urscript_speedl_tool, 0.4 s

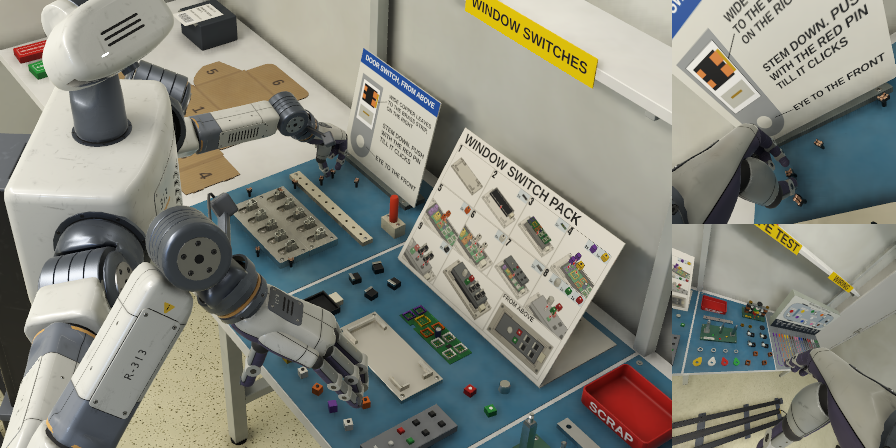R -36 847 783, 0 100 0, 100 0 -5, 96, tips 15 -12 123, 21 106 124, 4 106 125, -13 107 122, -28 104 102. L -6 1365 1892, 5 100 4, -70 6 -71, 8, tips 15 -31 125, 16 -63 125, 6 -44 74, -10 -41 66, -22 -39 59. Base. Camera 1392, 0 63 78, 100 0 0

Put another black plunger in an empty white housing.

speedl(in_tool([0.000, 0.000, 0.000, 0.00, 0.00, 0.00]), a=5) # right
rq_move(0) # right
set_thumb([0.000, 0.000, 0.000]) # right
set_index([0.000, 0.000, 0.000]) # right
set_middle([0.000, 0.000, 0.000]) # right
set_ring([0.000, 0.000, 0.000]) # right
set_little([0.000, 0.000, 0.000]) # right
speedl(in_tool([0.000, 0.000, 0.000, 0.00, 0.00, 0.00]), a=5) # left
rq_move(254) # left
set_thumb([0.000, -0.015, 0.000]) # left
set_index([0.000, 0.012, 0.002]) # left
set_middle([0.000, 0.000, 0.000]) # left
set_ring([0.000, 0.000, 0.000]) # left
set_little([0.000, 0.000, 0.000]) # left
set_base([0.000, 0.000, 0.000])
